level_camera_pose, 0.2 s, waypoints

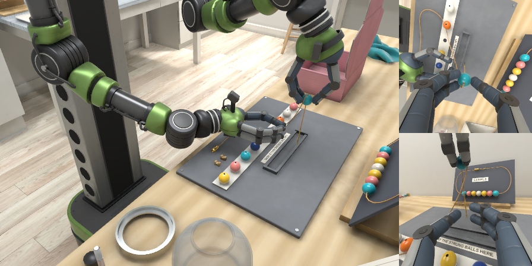R 189 452 643, 96 0 -29, -29 0 -96, 14, tips 0 -16 146, 12 15 147, -12 15 147. L 239 355 627, 1 100 0, 91 -1 -42, 16, tips 0 17 145, 12 -17 147, -12 -17 147. Base. Camera 523, 0 59 81, 100 0 0
R547613411596500471471500404014t500500500i500500500m500500500 L560589407501600500591499458016t500500500i500500500m500500500 B500500500

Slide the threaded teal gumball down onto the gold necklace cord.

R547616411596500471471500404014 L560589407501600500591500458002t500496499i500503499m500503499
